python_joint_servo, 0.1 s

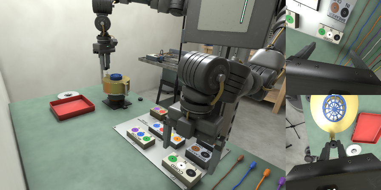R joints 109 60 -125 112 -70 2 -140, 443 -432 1033, 0 0 -100, 98 18 0, 23. L joints 42 -9 -2 67 -15 -110 21, 640 154 960, 0 0 -100, 0 100 0, 110. Torso joints 862. Base. Camera 956 278 1253, -69 -60 -40, -67 74 3
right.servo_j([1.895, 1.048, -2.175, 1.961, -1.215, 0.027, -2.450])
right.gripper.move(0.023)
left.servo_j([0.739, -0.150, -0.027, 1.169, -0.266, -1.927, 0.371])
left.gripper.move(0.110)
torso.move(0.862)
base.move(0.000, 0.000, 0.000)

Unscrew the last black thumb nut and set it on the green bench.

right.servo_j([1.831, 1.053, -2.157, 1.810, -1.193, 0.040, -2.235])
right.gripper.move(0.000)
left.servo_j([0.741, -0.150, -0.029, 1.163, -0.266, -1.924, 0.373])
